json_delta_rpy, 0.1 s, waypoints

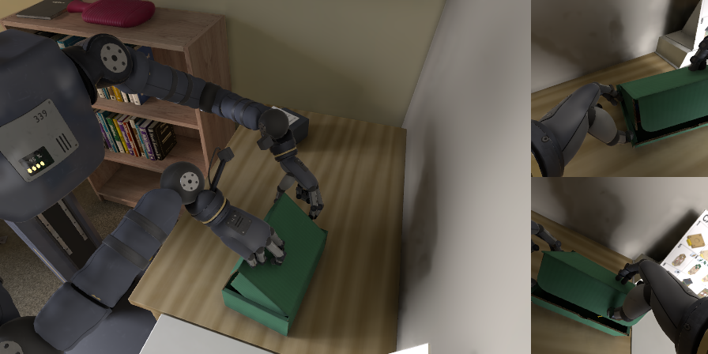R 543 78 927, 10 14 -98, 99 -1 10, 56, tips 13 9 125, 24 81 126, 6 80 125, -10 40 66, -21 39 60. L 549 242 867, 0 -48 -88, -100 -7 4, 63, tips 15 -8 124, 25 -86 125, 6 -85 125, -10 -41 66, -22 -40 59. Base. Camera 718 -240 1505, -32 63 -71, 89 45 -1

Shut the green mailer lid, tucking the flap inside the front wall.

{"right": {"position": {"x": 7.9, "y": 0.6, "z": -18.3}, "rotation": {"roll": -0.2, "pitch": 0.7, "yaw": -0.2}, "grip": 0.45, "thumb": {"thumb_x": 2.7, "thumb_y": 7.2, "thumb_z": 0.0}, "index": {"index_x": 0.0, "index_y": -3.0, "index_z": 0.0}, "middle": {"middle_x": 0.1, "middle_y": -3.8, "middle_z": -0.1}, "ring": {"ring_x": -0.1, "ring_y": 0.1, "ring_z": -0.5}, "little": {"little_x": -0.6, "little_y": 0.1, "little_z": -0.4}}, "left": {"position": {"x": -1.7, "y": -2.1, "z": -17.3}, "rotation": {"roll": 0.5, "pitch": 1.3, "yaw": 0.0}, "grip": 0.64, "thumb": {"thumb_x": -5.0, "thumb_y": -2.0, "thumb_z": 0.0}, "index": {"index_x": -3.0, "index_y": 0.0, "index_z": 1.0}, "middle": {"middle_x": 0.0, "middle_y": -0.2, "middle_z": 0.0}, "ring": {"ring_x": -0.1, "ring_y": -0.1, "ring_z": -0.8}, "little": {"little_x": 0.6, "little_y": -0.1, "little_z": -1.5}}}
